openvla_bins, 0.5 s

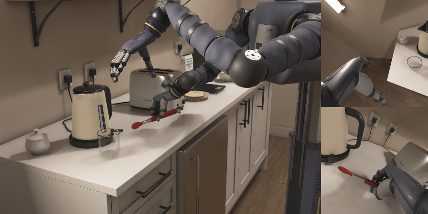R -16 46 1598, -23 95 22, -65 -32 69, 6, tips 16 38 122, 20 59 125, 4 59 124, -12 62 121, -27 61 109. L -80 -94 1130, 2 96 29, 96 -10 26, 96, tips 15 12 123, 21 -106 124, 4 -106 125, -13 -107 122, -28 -104 102. Camera 561, -2 -96 -29

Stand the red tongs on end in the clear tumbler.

116 98 100 171 72 135 0 128 128 128 128 128 128 128 126 127 128 127 128 128 128 128 128 128 128 128 128 128 255 128 128 128 128 128 128 128 128 128 128 128 128 128 128 128
